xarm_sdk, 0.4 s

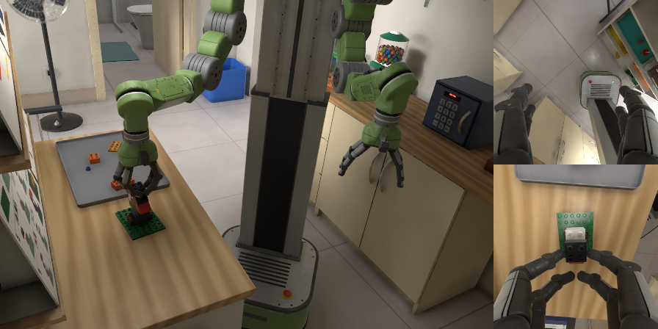R 527 -281 124, 0 0 -100, -76 65 0, 33, tips 19 -24 146, 18 25 146, -18 9 142, -18 -9 142. L 354 292 204, 0 0 -100, 0 -100 0, 126, tips 18 74 147, 18 -74 147, -18 -74 147, -18 74 147. Base. Camera 1341 169 781, -83 -18 -53, -25 96 7
right.set_servo_cartesian([527.3, -281.5, 124.2, -180.0, -0.3, -130.6])
right.set_gripper_position(222)
right.move_thumb(18.5, -24.3, 145.7)
right.move_index(18.4, 24.6, 146.0)
right.move_middle(-18.4, 9.2, 141.8)
right.move_ring(-18.4, -9.2, 141.8)
left.set_servo_cartesian([354.3, 291.9, 204.5, -180.0, 0.1, 0.0])
left.set_gripper_position(850)
left.move_thumb(18.4, 74.0, 146.6)
left.move_index(18.4, -74.1, 146.5)
left.move_middle(-18.4, -74.1, 146.5)
left.move_ring(-18.4, 74.1, 146.5)
base.move(0.0, 0.0, 0.0)

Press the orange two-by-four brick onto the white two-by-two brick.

right.set_servo_cartesian([493.9, -315.1, 145.3, -180.0, -0.4, -149.9])
right.set_gripper_position(393)
right.move_thumb(18.5, -37.1, 146.7)
right.move_index(18.4, 36.5, 147.1)
right.move_middle(-18.4, 35.6, 146.9)
right.move_ring(-18.4, -35.5, 146.8)
left.set_servo_cartesian([353.9, 292.1, 204.4, -180.0, 0.1, 0.0])
